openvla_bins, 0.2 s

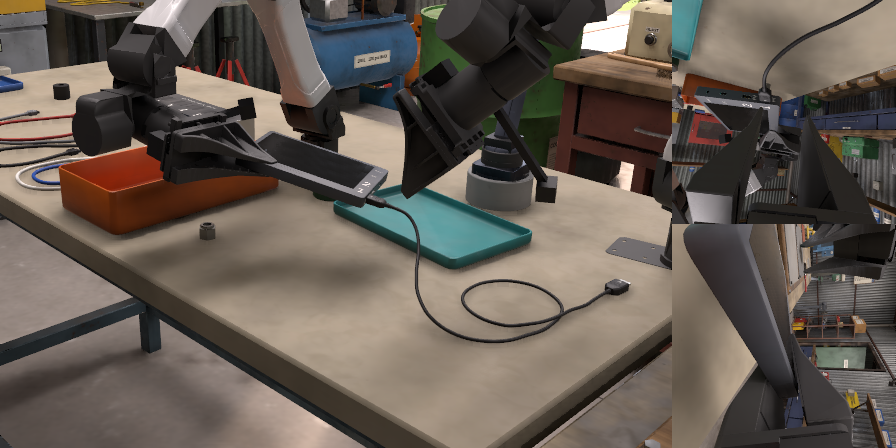R -86 -72 1049, 78 43 -46, 22 -87 -44, 14. L 93 -45 971, -69 50 53, -42 31 -85, 38. Camera 457, 2 -93 -38

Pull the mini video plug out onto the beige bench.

128 128 128 128 128 128 12 121 133 139 133 118 127 129
